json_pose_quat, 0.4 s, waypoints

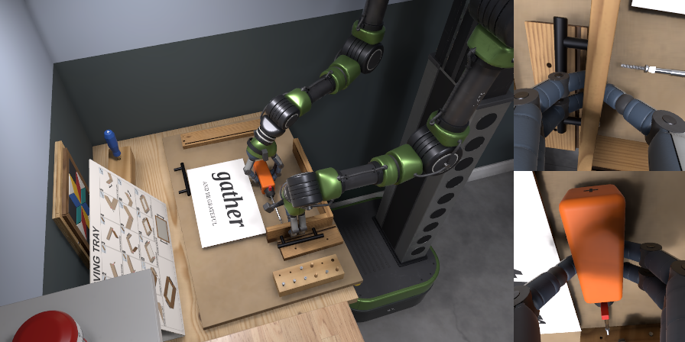R 498 -15 905, -2 15 -99, -100 0 2, 35, tips 0 -26 145, 12 26 146, -12 26 146. L 474 184 911, 0 9 -100, 1 -100 -9, 9, tips 0 9 144, 12 -17 145, -12 -17 146. Base. Camera 734 798 1951, -16 -62 -77, -96 28 -3
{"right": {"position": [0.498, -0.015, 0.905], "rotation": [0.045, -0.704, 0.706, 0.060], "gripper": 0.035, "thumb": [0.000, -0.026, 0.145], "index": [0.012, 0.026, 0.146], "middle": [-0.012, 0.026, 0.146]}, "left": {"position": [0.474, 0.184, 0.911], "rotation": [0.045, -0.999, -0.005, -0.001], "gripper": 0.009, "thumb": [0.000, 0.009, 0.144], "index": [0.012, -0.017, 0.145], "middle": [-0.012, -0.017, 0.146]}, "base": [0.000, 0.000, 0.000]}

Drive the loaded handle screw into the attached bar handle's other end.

{"right": {"position": [0.508, -0.007, 0.907], "rotation": [0.045, -0.697, 0.714, 0.060], "gripper": 0.020, "thumb": [0.000, 0.011, 0.128], "index": [0.012, -0.006, 0.132], "middle": [-0.012, -0.006, 0.132]}, "left": {"position": [0.474, 0.184, 0.907], "rotation": [0.043, -0.999, -0.005, 0.000], "gripper": 0.000, "thumb": [0.000, -0.020, 0.125], "index": [0.012, 0.014, 0.130], "middle": [-0.012, 0.012, 0.131]}}
